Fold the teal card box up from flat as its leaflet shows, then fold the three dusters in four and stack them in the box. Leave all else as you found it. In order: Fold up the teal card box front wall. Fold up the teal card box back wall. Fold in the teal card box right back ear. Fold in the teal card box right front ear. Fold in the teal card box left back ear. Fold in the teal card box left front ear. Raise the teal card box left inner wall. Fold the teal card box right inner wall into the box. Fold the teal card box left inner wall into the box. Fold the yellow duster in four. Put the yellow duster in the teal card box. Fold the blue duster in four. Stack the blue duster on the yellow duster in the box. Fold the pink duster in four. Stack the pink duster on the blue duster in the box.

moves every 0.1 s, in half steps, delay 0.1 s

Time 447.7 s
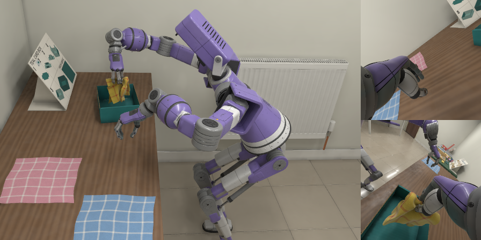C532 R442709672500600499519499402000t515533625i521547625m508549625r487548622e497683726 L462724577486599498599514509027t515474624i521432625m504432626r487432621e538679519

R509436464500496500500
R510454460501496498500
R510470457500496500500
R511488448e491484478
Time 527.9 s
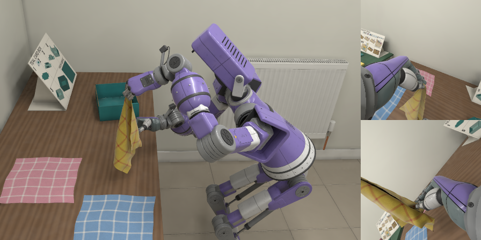C532 R471715568467500406406500533000t516541626i523549625m507550627r488547622e543760655 L468657551455570555576499564000t513457624i522453625m504453624r487453622e542665486

hold
hold
Rm498487493
hold
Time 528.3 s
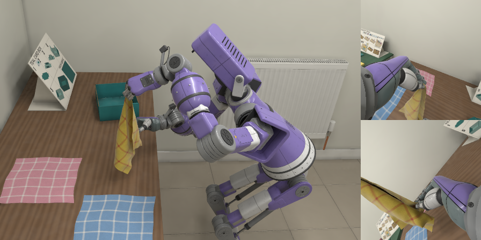C532 R471715568467500406406500533000t516541626i523549625m507550627r488547622e543760655 L468657551455570555576499564000t513457624i522453625m504453624r487453622e542665486

hold
hold
R500494507503498500500 L501498498
R501486516507498498500e477480530 L505496496500504500500
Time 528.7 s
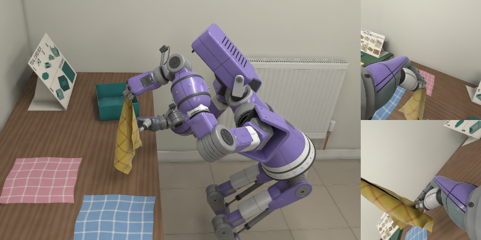C532 R471714568467501406406500533000t516541626i523549625m506550627r488547622e542760656 L468657550455570555576499564000t513457624i522453625m504453624r487453622e542665486

R502478527511496496500 L508494493499508502500
R505472534514492495500 L509494492499510502500
R505468536515492496500 L510496493500510500500
R505468536516492495500 L511496496500510500500
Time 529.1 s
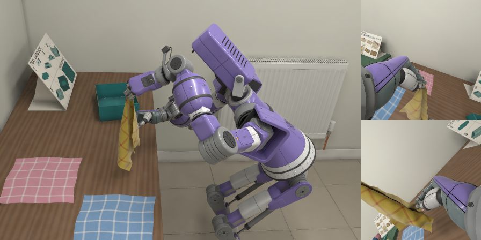C532 R472709574471510405404500529000t516541626i523549625m506550627r488547622e535752666 L470656549458570557580500559000t513457624i522453625m504452624r487453622e544666484

R504470535516492495500 L509498494500510500500
R504468535518492496500 L510498493500510500500
R505470534518492496500 L511498496500512500500
R504468535518490496500 L511500496500512500500
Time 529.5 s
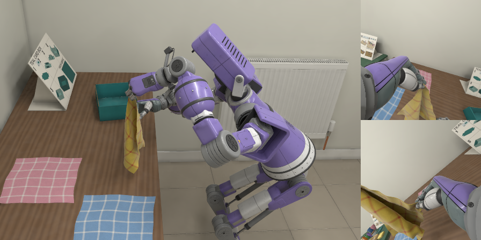C532 R472704581476521405403500525000t516541626i523549625m506550627r488547622e530744673 L472656548461570560584500554000t513457624i522453625m504452624r487453622e545667483

R504468535518490496500e478436549 L509504494500512500500
R502466534518490496500e482436544 L511504496500512500500
R505466534518492496500e487440538 L511506496500512500500
R505468534517492498500 L512508497500512500500
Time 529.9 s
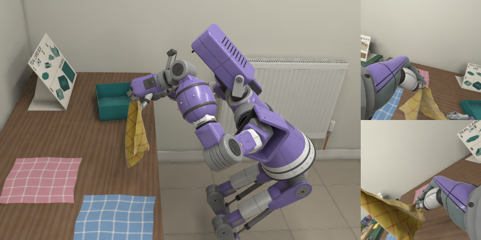C532 R473698588483534407402500518000t516542625i523549625m506550627r488547622e526732683 L474656548467571563589501546000t513457624i522453625m504452625r487453622e547669480

R504470535520490497500 L511512498500514500500
R504470535520490497500 L511514498500514500500
R505470536522490497500 L513520502500514500500
R507470538524488498500 L515530504500516500500
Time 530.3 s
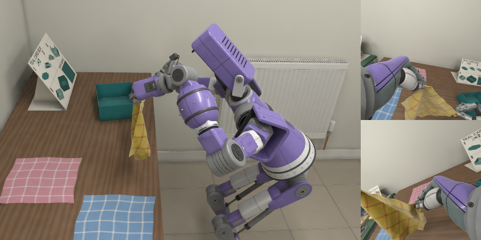C532 R475691597491548413401500511000t516542625i523549625m506550627r488547622e524718690 L477660548474571566593501536000t513457624i522452625m504452624r487453622e550673477

R507470538524488498500 L514538505500516497500
R506472535524488498500 L514542505498516499500
R504476531523488500500 L514542508500516500500
R505480526522488501500 L514542508500516500500
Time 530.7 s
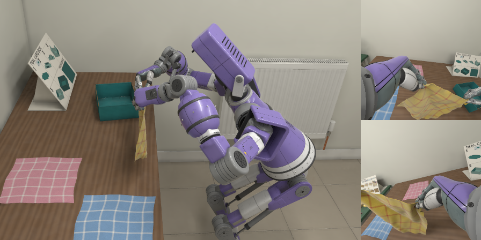C532 R476687604497561421400500503000t516542625i523550625m506550627r488547622e524711692 L480667549481571568596501527000t513457624i522452625m504452625r487453622e552677475

R506482525520490500500 L513542510500514500500e520518487
R508484523520492500500 L510542510500512500500
R506486519520492500500 L512542511500512500500
R505490516519490502500 L509542512501512498500
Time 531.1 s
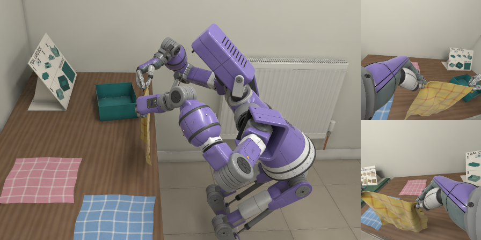C532 R478683610503573432400500495000t516542625i523550625m506550627r488547622e522703693 L483677551488571570599501516000t513456624i522452625m504452625r487453622e556682472

R503494512514492501500 L507534510501510498500
R501496508510496500500 L506526509500508500500
R502496504506498499500
R502498501503498500500 L500504500500502500500
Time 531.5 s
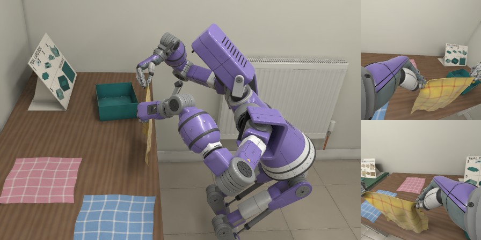C532 R479682612505578438400500491000t516542625i523550625m506550627r488547622e521700692 L485682553492571570599500510000t513456624i522453625m504452625r487453622e557685472

R500500500
hold
hold
hold
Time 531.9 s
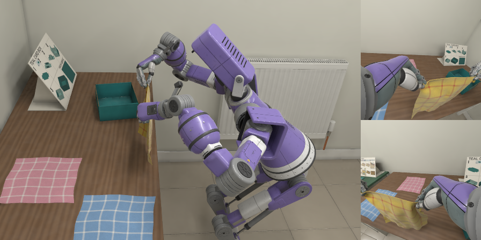C532 R479682612506579438400500491000t516542625i523550625m506550627r488547622e521700692 L485682553493571570600500510000t513456624i522453625m504452625r487453622e557685472

hold
hold
hold
hold
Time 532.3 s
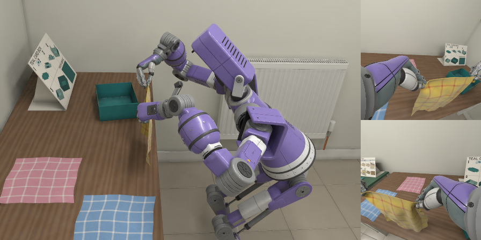C532 R479682612506579438400500491000t516542625i523550625m506550627r488547622e521700692 L485682553493571570599500510000t513456624i522453625m504452625r487453622e557685472

hold
hold
hold
hold
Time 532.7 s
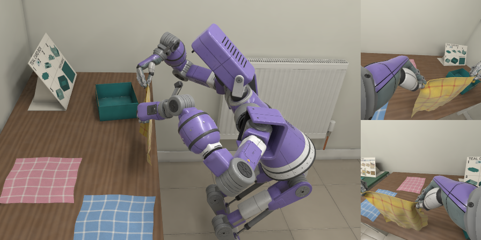C532 R479682612506579438400500491000t516542625i523550625m506550627r488547622e521700692 L485682553493571570599500510000t513456624i522453625m504452625r487453622e557685472

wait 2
R500502500 L500502500
R500510500500504500500 L500510500
R499520502500508500500 L498522499
R494534501500512500500 L494534498
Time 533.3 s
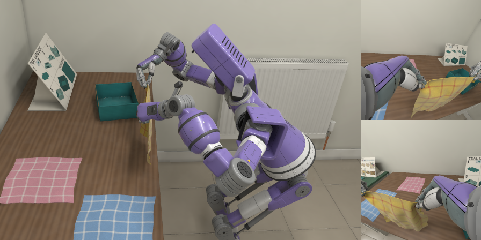C532 R479684612504578438400500493000t516542625i523550625m506550627r488547622e522701693 L484684553493571570599500510000t513456624i522453625m504452625r487453622e558686471

R492542501500516500500 L490542497
R488542499501514498500 L487542498
R486538499501512498500 L484538498498500499500
R478534499 L478534496500500497500
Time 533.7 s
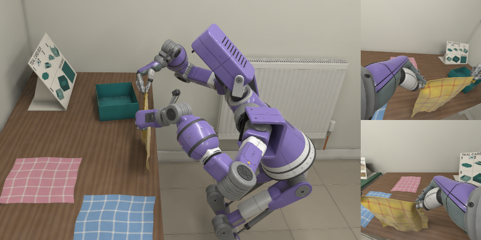C532 R477691612499579438400500502000t516542625i523550626m506549627r488547622e523704694 L483691553493571570600500510000t513456624i522453625m504452625r487453622e559688471

R471530498501502498500 L471530496500500497500
R465530496501500496500 L465530496500500497500e481506508
R461528496 L460528497500500497500e477504510
R458526496500500497500 L458526496501500496500e477504510
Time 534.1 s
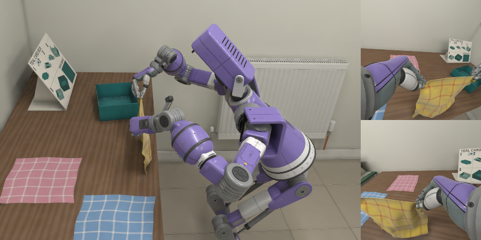C532 R471698611499579439400502505000t516542625i523550626m506549627r488547622e523707693 L477698552494571570600498510000t513456624i522453625m504452625r487453622e556690472

R457526498500500497500 L458526496
R458526496500500497500 L458526496500500497500
R461528496500500497500 L461528496500500497500
R462530497500498497500 L464530495500500497500
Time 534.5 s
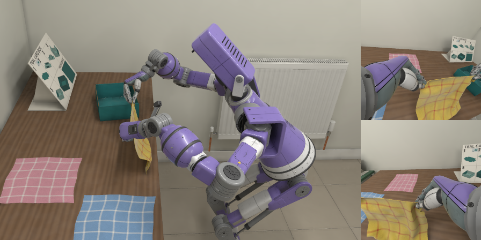C532 R462704610501579439400505504000t516542625i523550626m506549627r488547622e521710689 L467704551497571570599495509000t513456624i522453625m504452625r487453622e550692475

R464530498500498497500 L465532496500498497500
R467530498500496497500 L467530498500498497500
R467530498500496497500 L467530498501500496500
R467530498501496496500 L467530498
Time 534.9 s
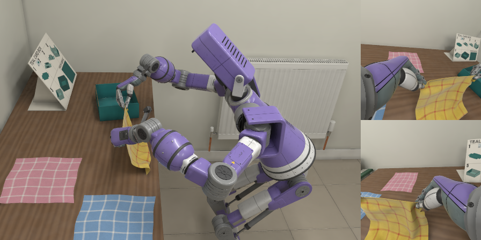C532 R454710610505579438400507501000t516542625i523550626m506549627r488547622e519713686 L460711550498571570599493510000t513456624i522452625m504452625r487453622e545695478

R465532496501496496500 L465530496501500498500
R465530496500496497500e491504486 L466530495500498497500
R467530498500496497500e492504487 L466530495500498497500
R467530498500496497500e489502484 L467532498500500497500
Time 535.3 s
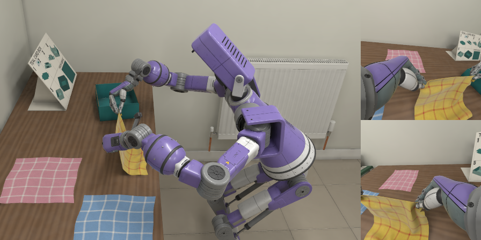C532 R448716609509579439400510499000t516542625i523550626m506550627r488547622e517714683 L454716550500571571599490509000t513456624i522452625m504452625r487453622e542697480

R465532496500496497500e489506482 L467532498500500497500
R465530496501496498500 L465532496
R465530496501496498500 L465530496501500498500
R465530496501494498500 L465530496e476508522
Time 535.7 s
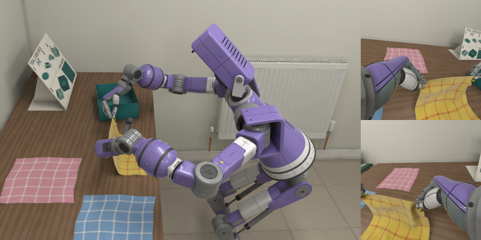C532 R440723608513578439401512495000t516542625i523550626m506550627r488547622e514715678 L446724549502571571599488509000t513456624i522452625m504452625r487453622e536701485

R467530498500494497500 L467530498500498497500e479504522
R471524498 L474524498500498497500
R480518500500498500500 L481518498
R490510500 L490508497
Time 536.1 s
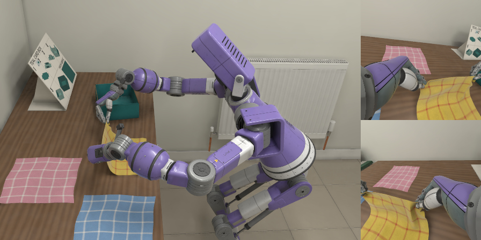C532 R434729608516578439401514491000t516542625i523550626m506550627r488547622e512715674 L440729549503570571599486509000t513456624i522452625m504452625r487453622e532701489

L496502499
hold
hold
R507498500499500502500 L507498500499500502500
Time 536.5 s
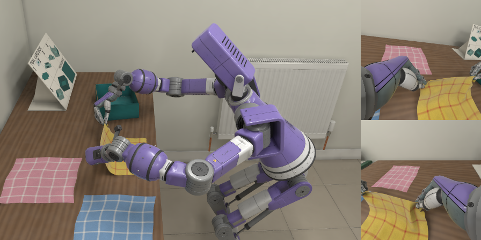C532 R433730608516578440401513491000t516542625i523550626m506550627r488547622e512716673 L438730548503570571599486510000t513456624i522452625m504452625r487453622e531702490

R514494501499500504500 L514494501499500504500
R523492502500500507500 L523492502498500509500
R529490504500500510500 L529492502499500512500
R532492504499500512500 L533494502499500512500
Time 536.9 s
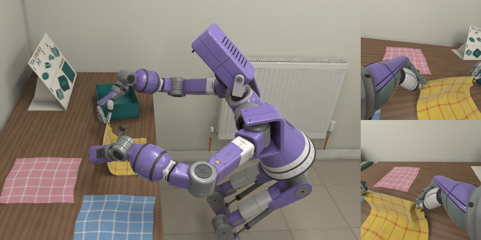C532 R436729608513578439401510491000t516542625i523550626m506550627r488547622e514717676 L442729549500571570599491510000t513456624i522452625m504452625r487453622e534702487

R533494502499500512500 L533494502500500513500
R533496502499500512500 L532496504500502513500
R532496504499498512500 L530498503499502512500
R532498504499498512500 L533498502499500512500
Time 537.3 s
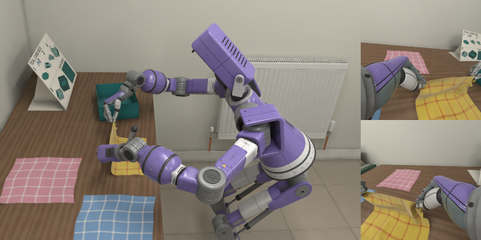C532 R444728609505579439400499491000t516542625i523550625m506550627r488547622e520720684 L449728549492571570600502509000t513456624i522453625m504452625r487453622e542703480

R532500504500500513500 L533500502498500513500
R533502502501500516500 L533502502495500514500
R534504501501500516500 L532504504495500514500e529496482
R533506502499500514500 L532508504495500514500
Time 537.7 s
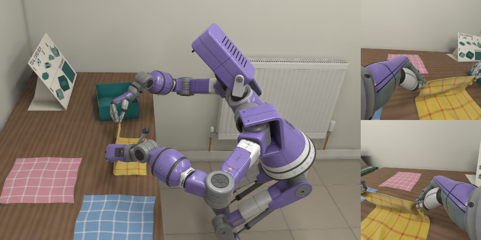C532 R450728609496579439401489491000t516542625i523549625m506550627r488547622e526723689 L456728550485572568599512510000t513456624i522453625m504452625r487453622e549703476

R533508502500500513500 L533508502495500514500
R532508504502500514500 L533508502495500514500
R530510503501500516500 L532508504496500515500
R530512503501500516500 L532512504495500516500
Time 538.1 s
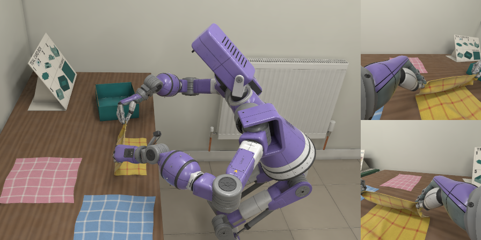C532 R457730610487579440403478491000t516542625i523549625m506550627r488547622e533725695 L462730550477572565597522509000t513456624i522453625m504452625r487453622e555704473

R529514502502500517500 L529514504494498515500
R529516502504500518500 L528516503492498517500
R529520502504502518500 L528520503492498517500
R528520503501502518500 L526520502492498517500
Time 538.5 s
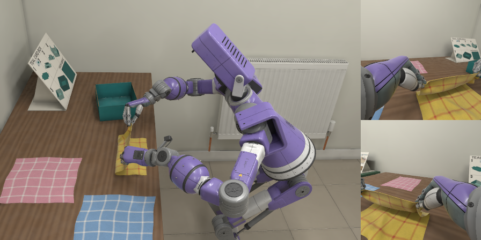C532 R462733610477578442406466492000t515542625i523549625m506550627r488547622e540727698 L468733551467572561593534509000t513456624i522453625m504451625r487453622e561708472

R526522502501500518500 L525522504492498517500
R526522502502500517500e534512511 L525522504492498517500
R524524501504502515500e532516507 L525524504492498517500
R524524501504504515500e533522502 L523524502494498515500
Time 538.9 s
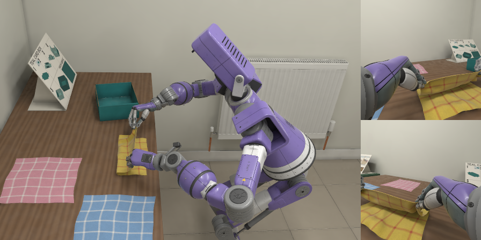C532 R468737611467575443411454492000t515542625i523549625m506550627r488547622e548731700 L473738552458571556588546508000t513456624i522453625m504451625r487453622e566713471

R522526501504504515500 L520526503494496515500
R517522500503502512500 L516520502496498512500
R512516501503502510500 L513516502496498509500
R506508499501500506500
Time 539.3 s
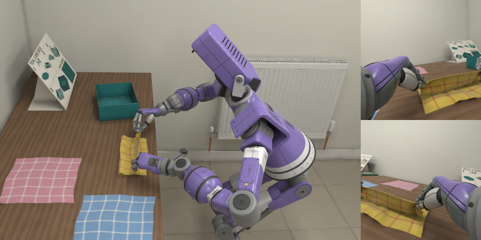C532 R471741611459573446415447492000t515542625i523549625m506550627r488547622e553735700 L476741552451569554584553508000t513456624i522453625m504451625r487453622e569718472

hold
L500500500
hold
hold
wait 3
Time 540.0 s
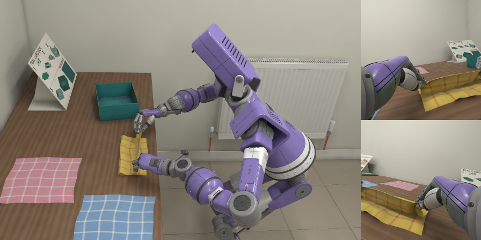C532 R471742611458573446416446492000t515542625i523549625m506550627r488547622e554736700 L477742552450569552584554508000t513455624i522453625m503451625r487453622e570719472

hold
R502502501500500503500 L502504501499500502500
R504506501502502504500 L506508502499500504500
R507510500501502506500 L509510502498498506500
R510512500501502508500 L513512502497498508500
R512516501503502510500 L514514501497498508500e509506502
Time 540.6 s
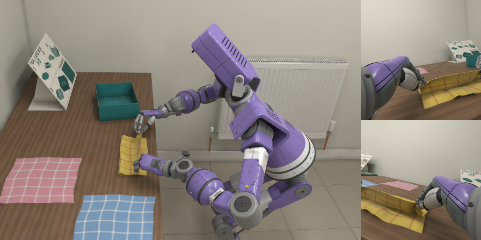C532 R472743611456572446418444493000t515542625i523549625m506550627r488547622e556738699 L478743552448568551582556508000t512455624i522453625m503451625r487453622e571720472

R512516501504502508500 L514516501495498506500e510508500
R512516501502502507500 L514514501495498506500e510510503
R512516501501502508500 L515516504496498509500
R512514501503502510500 L515514504496496509500
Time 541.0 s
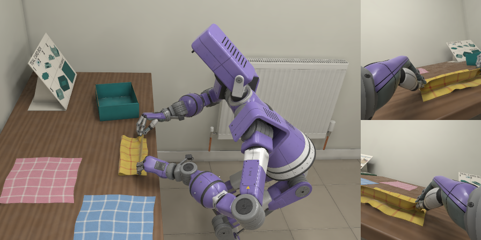C532 R474747612450570449421439493000t515542625i523549625m506550627r488547622e563742698 L481747552443567548578562507000t512455624i522453625m503451626r487453622e575723473

R512514501503502510500 L514514501496496509500
R510512503501502508500 L512512501497498508500
R509508502501502506500 L509508502496498505500
R504504501 L504506501
